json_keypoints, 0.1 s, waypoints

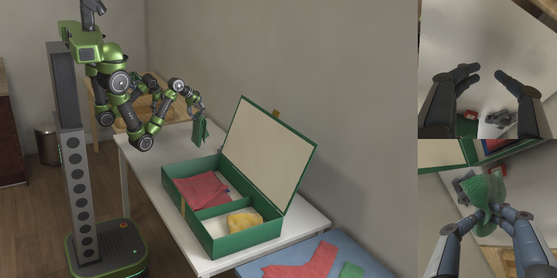R 556 -133 325, 26 -1 -97, -95 19 -26, 2, tips 0 -11 144, 12 10 146, -12 8 145. L 467 263 208, 0 0 -100, 93 38 0, 25, tips 0 21 145, 12 -21 146, -12 -21 146. Base. Camera -267 -1817 1185, 42 78 -47, 89 -45 5
{"right": {"points": [525.3, -131.9, 441.4, 566.9, -135.2, 328.3, 545.7, -130.8, 322.6], "thumb": [0.0, -10.5, 144.0], "index": [11.5, 9.7, 145.8], "middle": [-11.5, 8.3, 144.9]}, "left": {"points": [467.0, 262.4, 328.4, 487.4, 271.1, 208.4, 446.0, 254.2, 208.4], "thumb": [0.0, 21.2, 145.2], "index": [11.5, -20.6, 146.3], "middle": [-11.5, -20.6, 146.4]}, "base": [0.0, 0.0, 0.000]}

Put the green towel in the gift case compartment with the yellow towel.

{"right": {"points": [520.2, -140.2, 443.0, 560.9, -142.8, 329.7, 541.4, -138.6, 324.4], "thumb": [0.0, 16.8, 128.1], "index": [11.5, -12.0, 134.7], "middle": [-11.5, -11.6, 134.8]}, "left": {"points": [462.0, 254.8, 332.3, 482.7, 264.3, 212.4, 441.5, 247.4, 212.2], "thumb": [0.0, 21.3, 145.2], "index": [11.5, -20.4, 146.3], "middle": [-11.5, -21.0, 147.1]}, "base": [-1.4, -49.2, 0.001]}
